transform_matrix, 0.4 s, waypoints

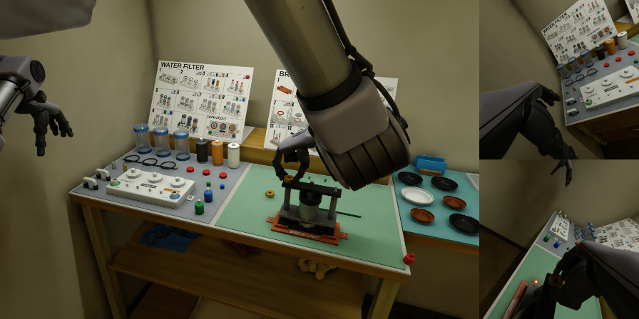R 418 -393 156, -1 -1 -100, 44 90 -1, 19, tips 14 31 123, 22 67 125, 5 63 124, -11 40 61, -27 38 55. L 436 224 236, 0 0 -100, -100 0 0, 96, tips 15 12 123, 26 -105 124, 5 -106 125, -16 -106 122, -40 -102 103. Base. Camera -274 -277 569, 88 2 -47, 3 -100 1
right matrix: -0.897 0.441 -0.006 0.418 0.441 0.897 -0.012 -0.393 0.001 -0.013 -1.000 0.156; gripper: 0.019; thumb: 0.014 0.031 0.123; index: 0.022 0.067 0.125; middle: 0.005 0.063 0.124; ring: -0.011 0.040 0.061; little: -0.027 0.038 0.055
left matrix: 0.000 -1.000 0.000 0.436 -1.000 0.000 -0.002 0.224 0.002 0.000 -1.000 0.236; gripper: 0.096; thumb: 0.015 0.012 0.123; index: 0.026 -0.105 0.124; middle: 0.005 -0.106 0.125; ring: -0.016 -0.106 0.122; little: -0.040 -0.102 0.103
base: 0.000 0.000 0.000

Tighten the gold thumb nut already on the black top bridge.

right matrix: -0.256 0.967 -0.003 0.418 0.967 0.256 -0.002 -0.390 -0.001 -0.003 -1.000 0.156; gripper: 0.004; thumb: 0.017 0.041 0.120; index: 0.021 0.058 0.123; middle: 0.005 0.061 0.123; ring: -0.011 0.041 0.058; little: -0.027 0.039 0.052
left matrix: 0.000 -1.000 0.000 0.436 -1.000 0.000 0.000 0.224 0.000 0.000 -1.000 0.235
